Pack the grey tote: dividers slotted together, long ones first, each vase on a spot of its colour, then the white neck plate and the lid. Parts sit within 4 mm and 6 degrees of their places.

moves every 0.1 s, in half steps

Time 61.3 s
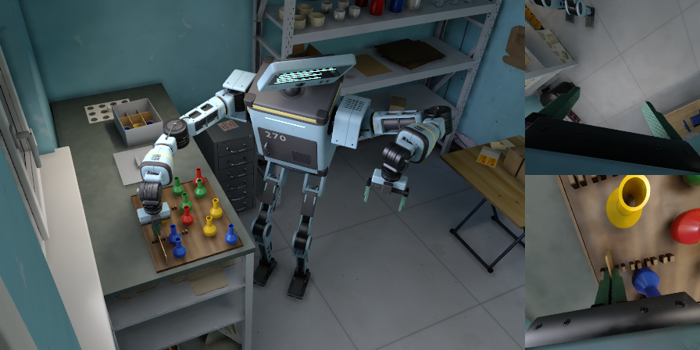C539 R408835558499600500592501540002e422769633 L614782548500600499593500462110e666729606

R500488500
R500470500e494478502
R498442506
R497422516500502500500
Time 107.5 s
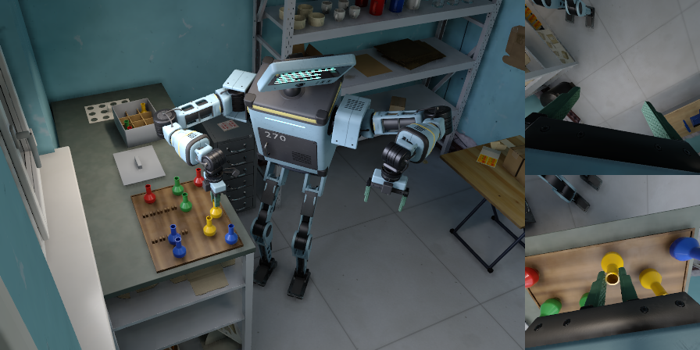C539 R462825592500600499547499412023e409768649 L614782548500600499593500462110e666730606

hold
hold
hold
R500488500
R500470502
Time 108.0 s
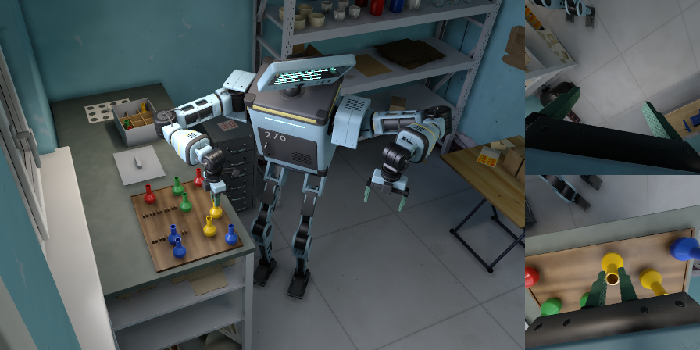C539 R462825592500600500547500412022e409768649 L614782548500600499593500462110e666730606

R496444506e496468502
R491426514e491458512
R479416531
R466420550
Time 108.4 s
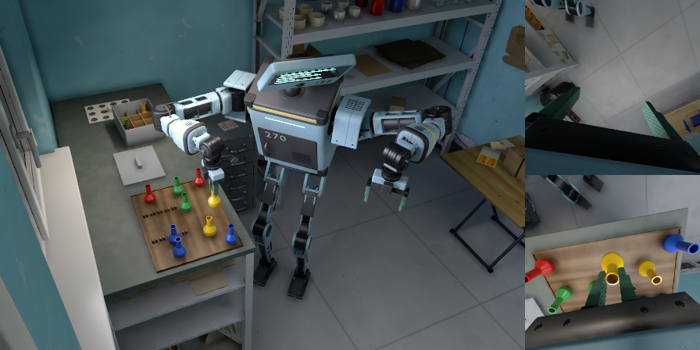C539 R461812594500600499547499412022e407760652 L614782548500600499593500462110e666729606

R453438566
R446452577
R440468585
R438480587
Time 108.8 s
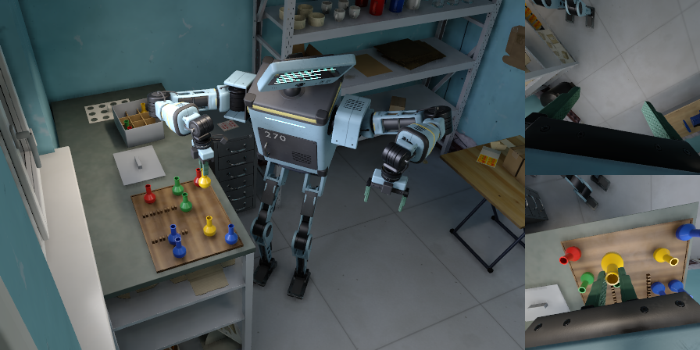C539 R450799609500600499546499411022e400757670 L614782548500600500593500462110e666730606

R438490587
R438496587
R438500589
R438500589502498500500
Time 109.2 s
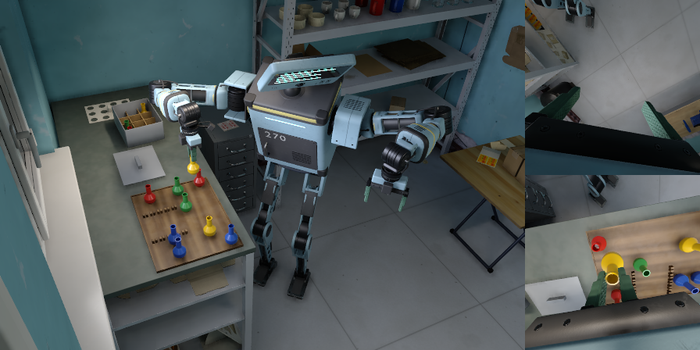C539 R435797630500600499546499411022e398758696 L614782548500600500593500462110e666730606

R438500587
R438500587
R438500587
R438500587e543510608
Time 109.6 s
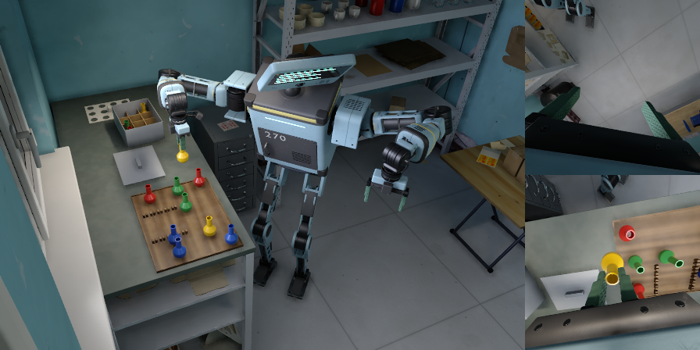C539 R422797650500600500547500412022e404758723 L614782548500600499593500462110e666730606

R438500587e549516596
R438500587
R438500587
R440502587e562480577
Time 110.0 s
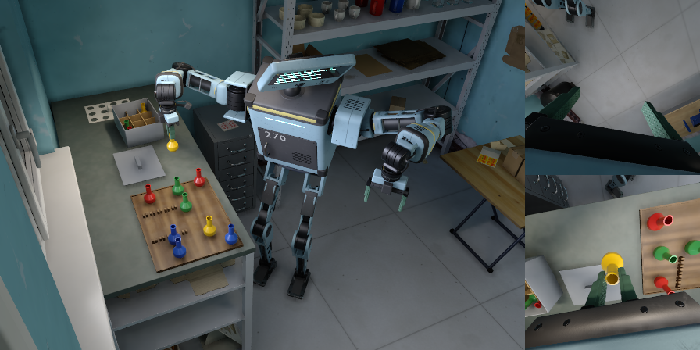C539 R408797669500600500547500412022e415761743 L614782548500600499593500462110e666730606

R438498587e563470571
R438498587e559466555
R438500587e554470546
R438500587e546482536
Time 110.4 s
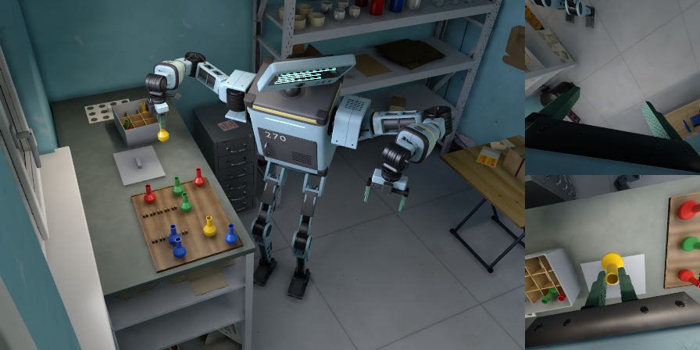C539 R395797688500600501547501412022e428754756 L614782548500600499593500462110e666730606

R438500587e537494528
R438500587e529500521
R438500587e521502515
R438500587e514500509
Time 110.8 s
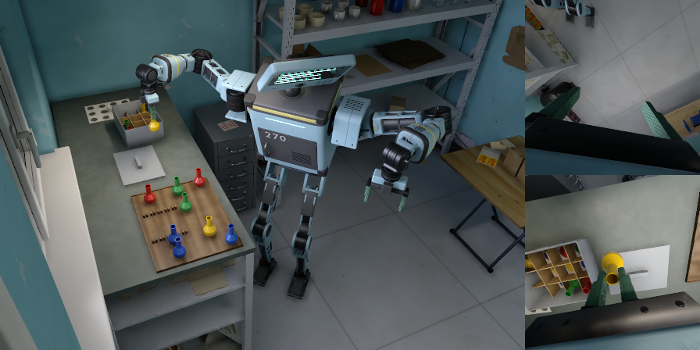C539 R381797707500600501547501412022e435754761 L614782548500600500593500462110e666730606

R438500587e508498506
R438500585e500500500
R438500587e494500496
R438502585
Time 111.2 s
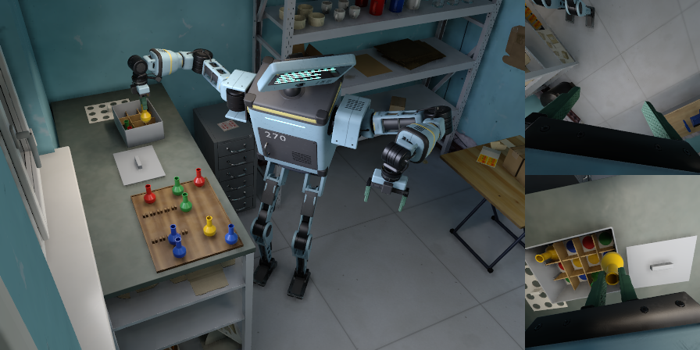C539 R368797726500600501547501412022e435753761 L614782548500600499593500462110e666730606

R438500585
R440502583
R443502575
R449504566
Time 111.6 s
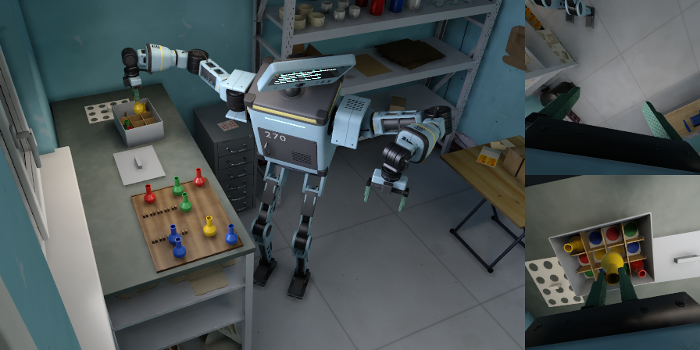C539 R356797743500600501547501412022e430752757 L614782548500600499593500462110e666730606

R462504546
R475504527
R488502511500500502500
R496502500500500502500
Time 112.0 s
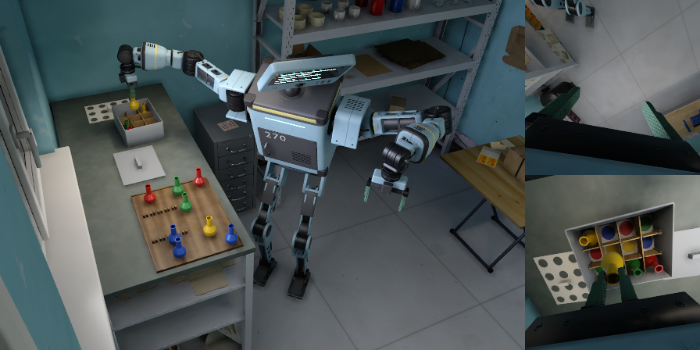C539 R349798752500600502547501412022e426752754 L614782548500600499593500462110e666730606

R500500498
hold
R500502498
R500514498
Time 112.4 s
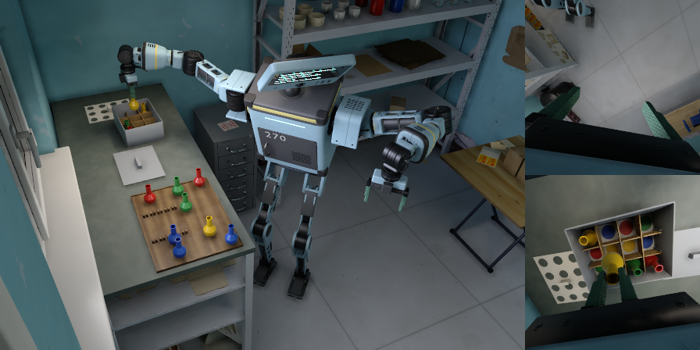C539 R349798752499600502547502412022e426752754 L614782548500600499593500462110e666730606

R500528500500502500500
R500552500
R500574500
R500582498
